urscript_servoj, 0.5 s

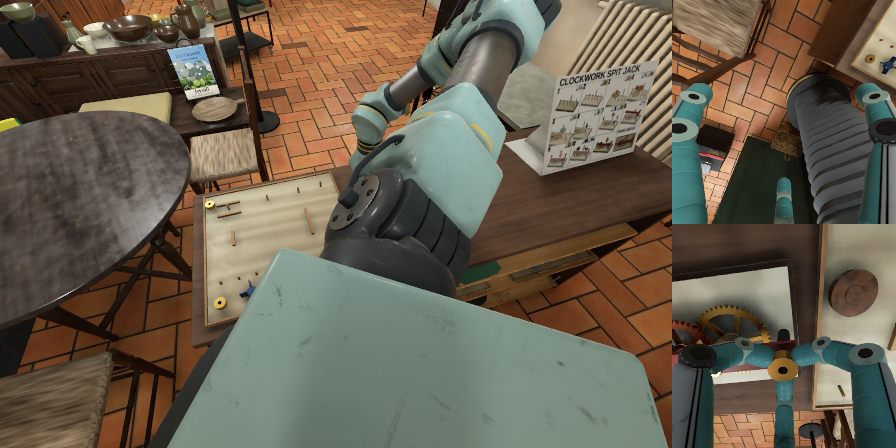R joints 40 112 -91 108 -98 46 160, 150 -616 83, 0 0 -100, 100 4 0, 20, tips 0 -19 131, 16 7 132, -15 10 132. L joints 112 20 -93 91 -107 115 -57, 488 56 375, 0 0 -100, 0 -100 0, 142, tips 0 82 147, 71 -41 147, -71 -41 147. Torso joints 388. Base. Head -71 53. Camera 48 -73 654, 19 -57 -80, -95 -33 0
servoj([0.7046, 1.9475, -1.5843, 1.8857, -1.7088, 0.8029, 2.7971]) # right
rq_move(219) # right
set_thumb([0.000, -0.019, 0.131]) # right
set_index([0.016, 0.007, 0.132]) # right
set_middle([-0.015, 0.010, 0.132]) # right
servoj([1.9568, 0.3436, -1.6315, 1.5863, -1.8711, 2.0035, -0.9900]) # left
rq_move(0) # left
set_thumb([0.000, 0.082, 0.147]) # left
set_index([0.071, -0.041, 0.147]) # left
set_middle([-0.071, -0.041, 0.147]) # left
set_torso([0.388])
set_base([0.000, 0.000, 0.0000])
set_head([-1.2390, 0.9249])

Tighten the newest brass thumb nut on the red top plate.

servoj([0.7072, 1.9493, -1.5859, 1.8851, -1.7058, 0.8046, 2.9207]) # right
rq_move(245) # right
set_thumb([0.000, -0.016, 0.130]) # right
set_index([0.009, 0.007, 0.128]) # right
set_middle([-0.010, 0.006, 0.128]) # right
servoj([1.9570, 0.3439, -1.6312, 1.5875, -1.8710, 2.0036, -0.9891]) # left
set_base([0.000, 0.000, -0.0001])
